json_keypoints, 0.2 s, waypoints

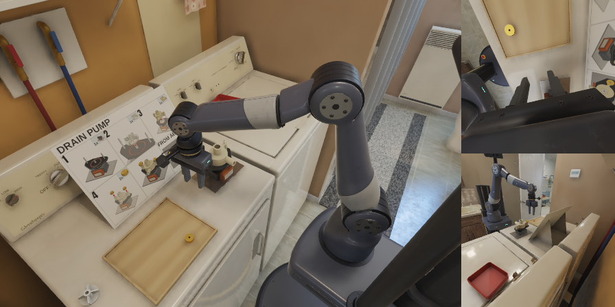R 479 230 143, 0 1 -100, 98 19 0, 40. Camera 42 553 757, 49 -54 -69, -75 -67 0
{"arm": {"points": [478.6, 228.8, 263.3, 449.7, 223.9, 143.2, 508.2, 235.3, 143.5]}}

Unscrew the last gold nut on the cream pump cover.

{"arm": {"points": [500.2, 197.2, 278.2, 472.0, 205.1, 158.1, 529.7, 190.0, 158.3]}}
